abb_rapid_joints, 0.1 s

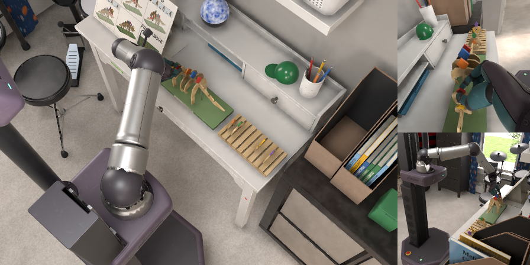R joints -30 79 33 63 96 -90 24, 585 282 122, 70 -14 -70, -22 -97 -3, 2, tips 15 34 124, 16 57 124, 7 45 63, -10 42 56, -22 42 52. Torso joints 744. Base. Camera -90 -402 1509, 33 29 -90, 64 -77 -1
MoveAbsJ [-30.1,78.9,32.7,62.8,95.5,-90.3,23.9], vmax, fine, tool0;
g_MoveTo 2.5;
Set_thumb [15.3,33.6,124.1];
Set_index [16.4,56.9,124.4];
Set_middle [6.8,45.3,63.1];
Set_ring [-10.3,42.3,56.4];
Set_little [-22.3,41.7,51.5];
Set_torso [744.3];
Set_base [0.0,0.0,0.0];

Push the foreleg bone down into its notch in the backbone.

MoveAbsJ [-29.8,76.9,33.2,65.3,96.1,-91.1,24.8], vmax, fine, tool0;
g_MoveTo 3.8;
Set_thumb [15.4,33.0,124.2];
Set_index [16.1,60.4,124.8];
Set_middle [6.7,44.5,63.1];
Set_ring [-10.4,42.2,56.6];
Set_little [-22.0,41.7,51.9];
Set_base [0.2,0.0,0.0];
